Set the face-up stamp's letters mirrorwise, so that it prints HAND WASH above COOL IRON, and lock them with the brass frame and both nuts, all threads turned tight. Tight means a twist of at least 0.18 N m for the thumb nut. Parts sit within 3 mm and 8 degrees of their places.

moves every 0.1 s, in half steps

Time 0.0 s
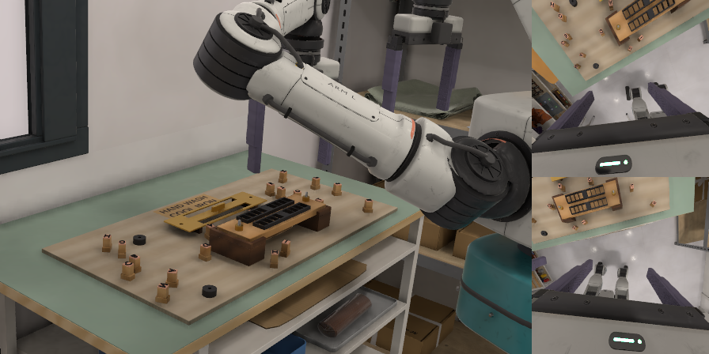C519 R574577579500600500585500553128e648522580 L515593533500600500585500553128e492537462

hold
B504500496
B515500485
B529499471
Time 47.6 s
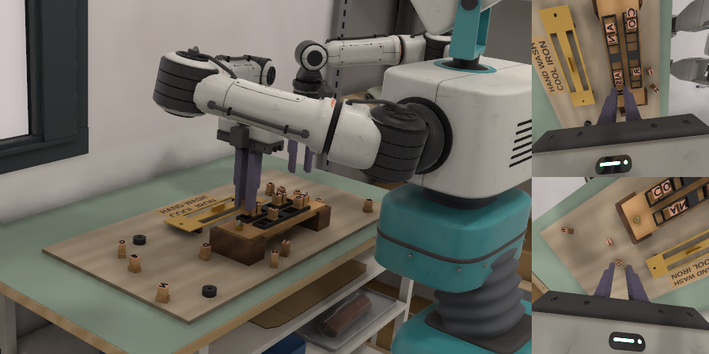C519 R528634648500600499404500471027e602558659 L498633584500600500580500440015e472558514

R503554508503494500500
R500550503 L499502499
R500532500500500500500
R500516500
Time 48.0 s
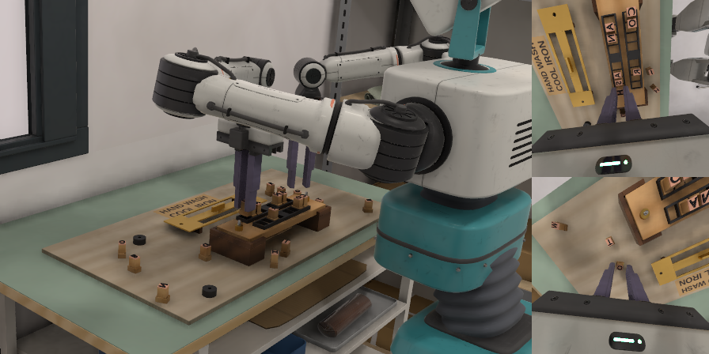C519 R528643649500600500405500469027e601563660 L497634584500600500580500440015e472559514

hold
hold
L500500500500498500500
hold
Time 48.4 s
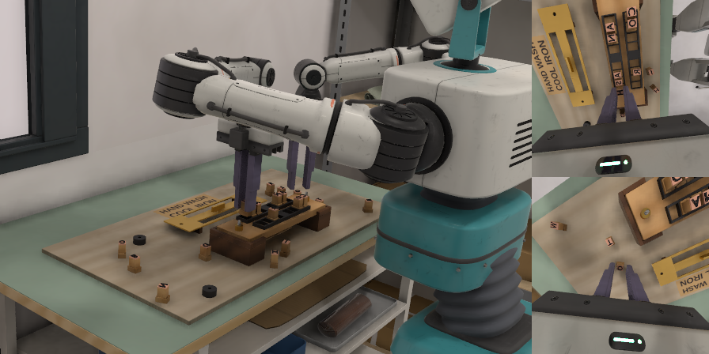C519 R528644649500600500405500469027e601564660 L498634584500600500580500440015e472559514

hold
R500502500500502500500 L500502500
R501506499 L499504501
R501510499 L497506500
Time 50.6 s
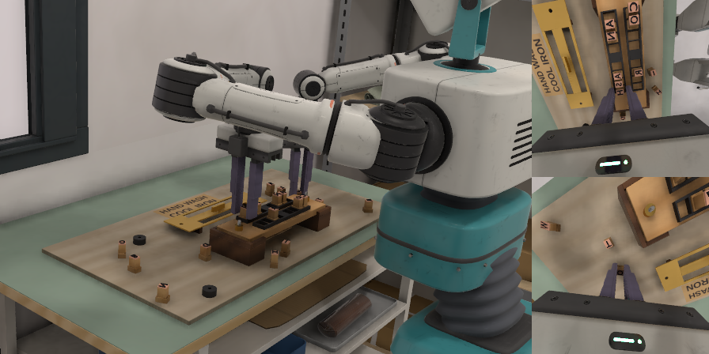C519 R528650649500600500405500470015e601566660 L497637584500600500580500440027e472560514

L500498500
R499492499 L500486500
R498480493500504500500 L500472500
R497456473500514500500 L500462494
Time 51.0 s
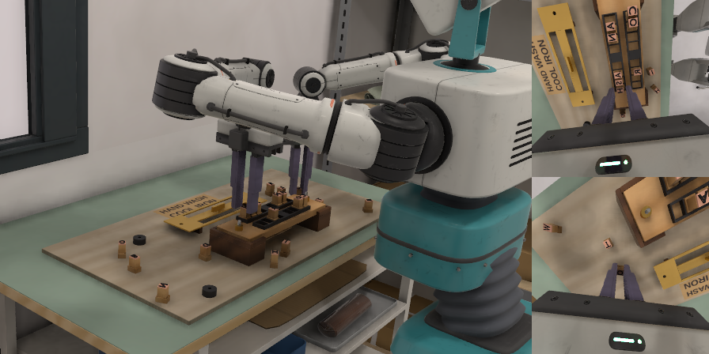C519 R528647648500600500404500473015e601565660 L497633584500600500580500440027e472559514

R493434448500528500500 L501460487
R488420414500546500500e477450484 L501474472
R485418385499562499500e459446474 L502490459
R485438371499570499500e447454466 L502498450
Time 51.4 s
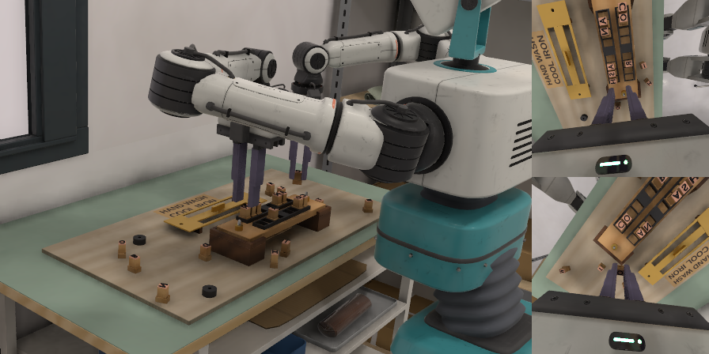C519 R525630627500600500401499511015e596555657 L498628577500600501580500440027e471557508

R485464371499574499500e440464459 L503500449
R485486379499568499500e441472458 L503502457
R486498396500558500500 L503502467
R492506431499540501500 L500504482
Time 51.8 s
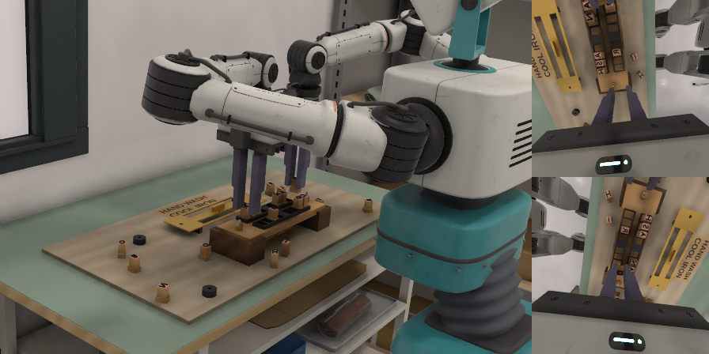C519 R522627602500600501416500554015e583548647 L498629569500600501580500440027e470557499

R495512463497522500500 L501504493
R498524487497510500500 L501504499
R499532499
R500526500
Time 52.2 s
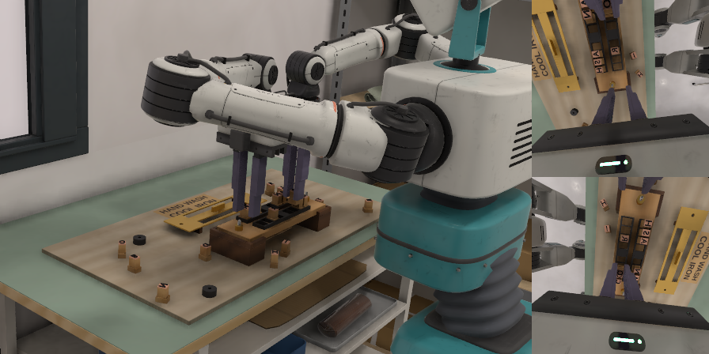C519 R522632599500600500420500560015e580551646 L498629568500600500580500440027e470557498

R499514501
R500506503
hold
hold
R500500500
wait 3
R499502499
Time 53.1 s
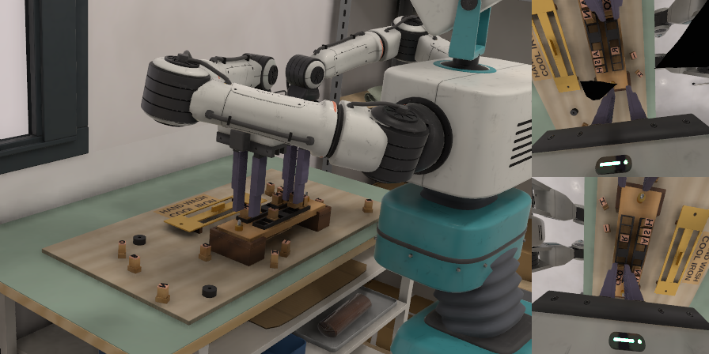C519 R522633600500600500420500560015e580552646 L498629568500600500580500440027e470557498

R499504499
R500506500
R500508500
R501510499
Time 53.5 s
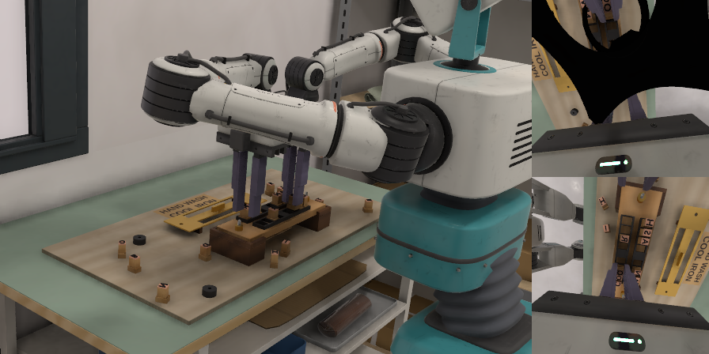C519 R522635600500600500420500560015e579552646 L498629568500600500580500440027e470557498

R500510500
R500510500
R499508501
hold
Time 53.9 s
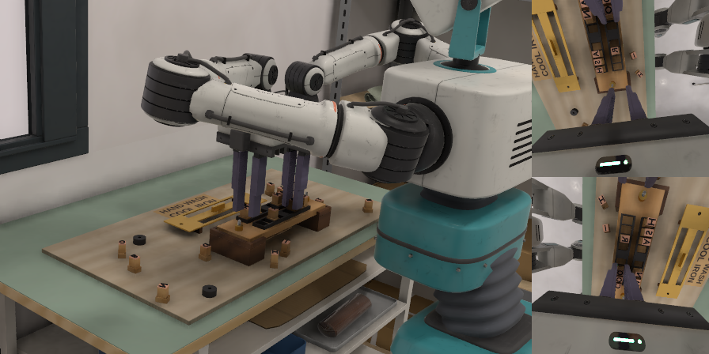C519 R522637600500600500420500560015e579554646 L498629568500600500580500440027e470557498

hold
R500500500500500500512
hold
hold
hold
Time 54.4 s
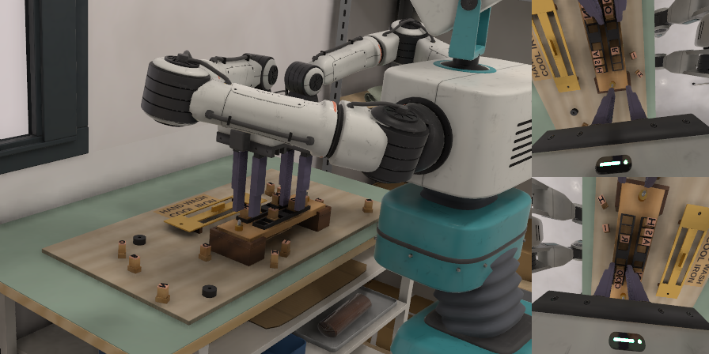C519 R522637600500600500420500560027e579554646 L498629568500600500580500440027e470557498

hold
R500488500 L501500501500502500500
R500476500 L504500501500506500500
R501470501500502500500 L509500502500516500500
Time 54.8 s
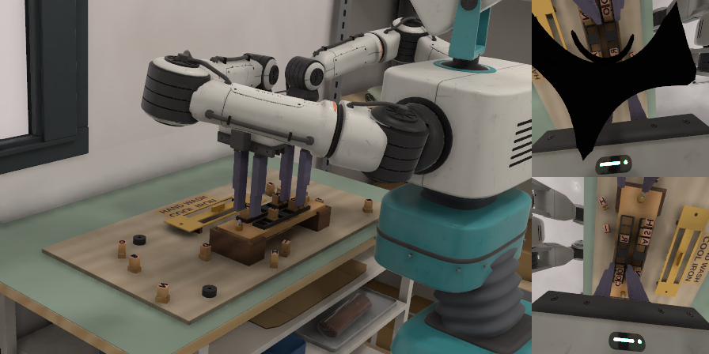C519 R522633600500600500420500560027e579552646 L499629568500600500578500437027e470557498

R507472507500510500500e511478502 L514500505499528501500
R522482520500530500500e526478513 L525500509500542500500
R539494535500554500500e542484525 L533500511500554500500
R556500551500580500500e563486535 L539500514500564500500
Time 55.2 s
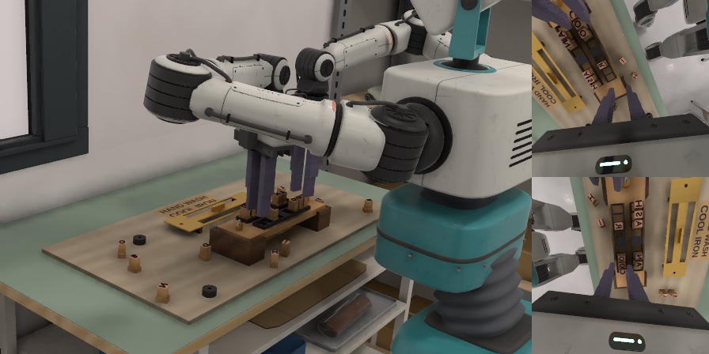C519 R528630605500600500442500581027e585548649 L505629570500600500552500414027e471557503

R570500563500598500500e580484540 L540500515500570500500e505494534
R576500568500606500500e590486538 L542500513500570500500
R576500568499608499500e592490532 L542498513500570500500
R576500568499608499500e595494526 L539500514500566500500
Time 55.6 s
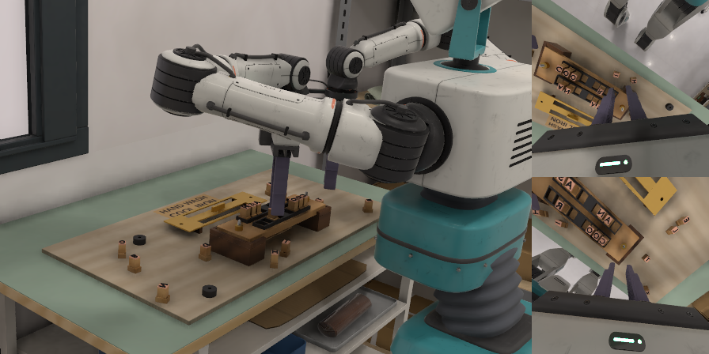C519 R544630620499600500519501598027e605545657 L514629573500600500500500400027e472557510

R576500568500608497500e597498520 L536506511500560500500
R576500568500608497500e600502515 L529522507500548500500
R574504567501606499500 L520538507501536499500
R570518563501598499500 L512552505500522497500
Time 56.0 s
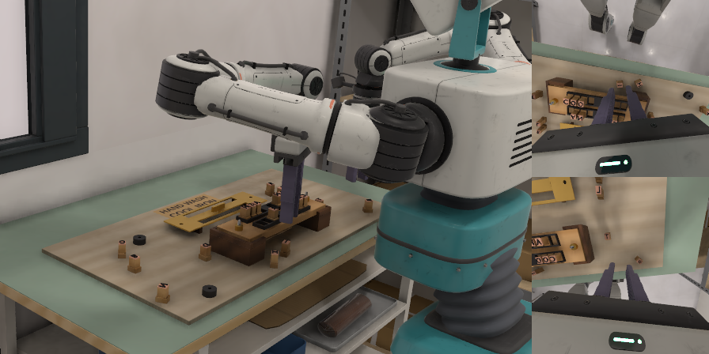C519 R561631635499600500584501554027e628546661 L519635575500600500467500405027e473559516

R562534556501588499500 L506556503500510500500
R543548539501562499500 L501542501
R524556521500536500500e517520502 L500524500
R510542509500516500500 L499510499
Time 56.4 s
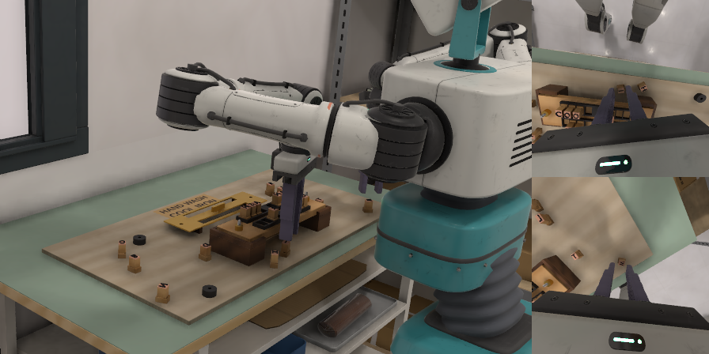C519 R569642642500600500599501516027e639552661 L520643575500600500465500406027e473565518

R502522504
R500510500
L500500500
hold
hold
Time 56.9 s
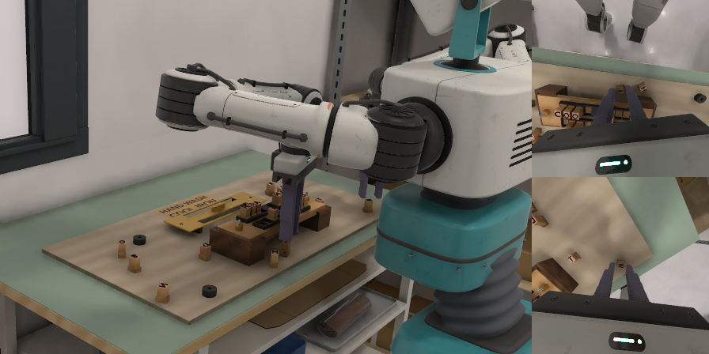C519 R570644642500600500599500516027e639553662 L520643575500600500465500406027e473565518

L500504500
L500506500500502500500
L500508500
L500510500
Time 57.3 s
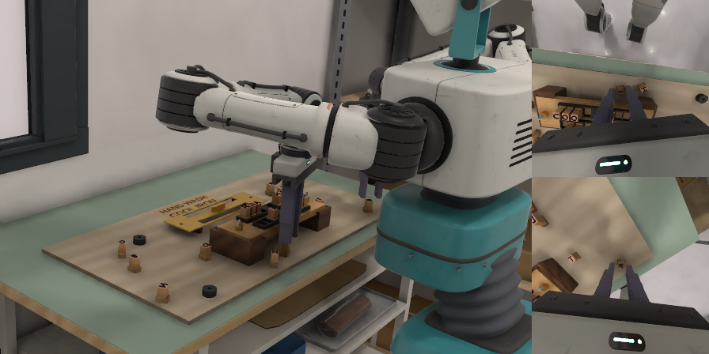C519 R570643642500600500599500516027e639553662 L520645575500600500464500407027e473565518

L500512500
L500514500
L500516500
L500516500
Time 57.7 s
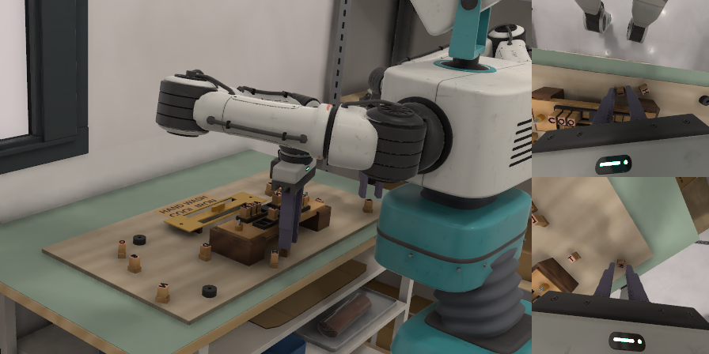C519 R570643642500600500599500516027e639553662 L520648575500600500464500407027e473567518

L500514500
L500510500
hold
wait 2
L500500500500500500481
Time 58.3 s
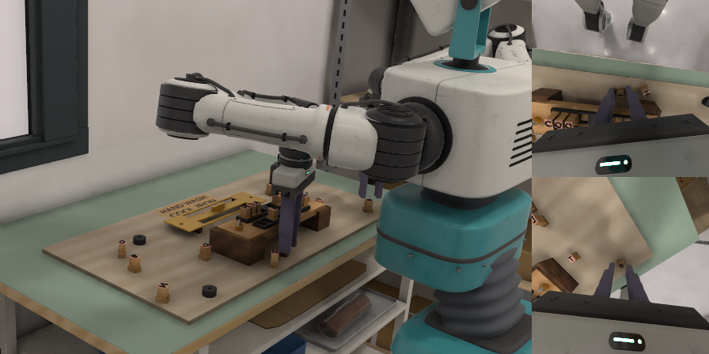C519 R570643642500600500599500516027e639553662 L520650575500600500464500407027e473568519

hold
hold
hold
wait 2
L500496500
